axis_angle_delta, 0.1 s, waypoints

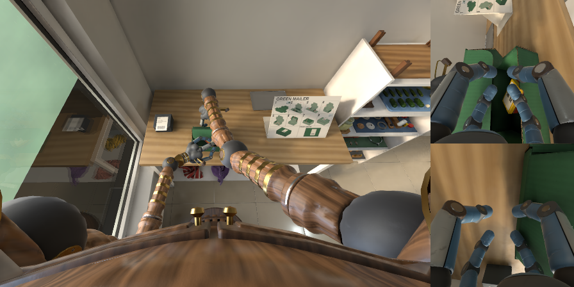R 779 26 947, 12 1 -99, -69 72 -8, 54, tips 0 -37 179, 37 0 179, 0 37 178, -37 0 179. L 578 17 976, 57 -76 -31, -81 -45 -38, 35, tips 0 26 179, 26 0 178, -1 -29 178, -27 0 179. Base. Head -1 62. Camera 101 1 1896, 47 -1 -88, -2 -100 0

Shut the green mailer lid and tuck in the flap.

right position: -1.6 0.0 1.3; rotation: -1.00 0.02 -0.06 0.6; gripper: 5.6; thumb: 0.0 0.1 0.0; index: 0.1 0.1 0.1; middle: 0.1 0.1 0.0; ring: 0.0 0.0 0.0
left position: 0.1 0.0 0.0; rotation: -0.34 -0.63 -0.70 0.3; gripper: 3.7; thumb: 0.0 0.0 0.0; index: 0.0 0.0 0.0; middle: -0.1 -0.2 0.1; ring: 0.0 0.0 0.0
base: 0.0 0.1 -0.1
head: 0.1 0.0
